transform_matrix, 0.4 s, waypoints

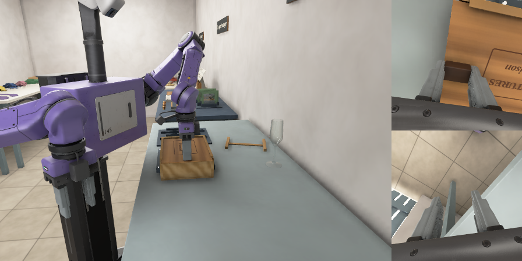R 320 -361 108, 0 0 -100, 24 97 0, 46. L 378 49 82, 1 -1 -100, -52 85 -1, 38. Base. Camera 773 -690 434, -42 86 -30, 90 43 -1
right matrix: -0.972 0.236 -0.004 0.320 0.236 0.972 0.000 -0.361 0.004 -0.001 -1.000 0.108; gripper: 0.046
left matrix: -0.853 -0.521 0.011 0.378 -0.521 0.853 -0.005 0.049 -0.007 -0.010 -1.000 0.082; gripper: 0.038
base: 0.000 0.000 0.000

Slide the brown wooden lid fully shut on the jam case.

right matrix: -0.972 0.236 -0.003 0.320 0.236 0.972 -0.001 -0.360 0.003 -0.002 -1.000 0.108
left matrix: -0.853 -0.521 0.009 0.371 -0.521 0.853 0.000 0.061 -0.007 -0.005 -1.000 0.082; gripper: 0.028
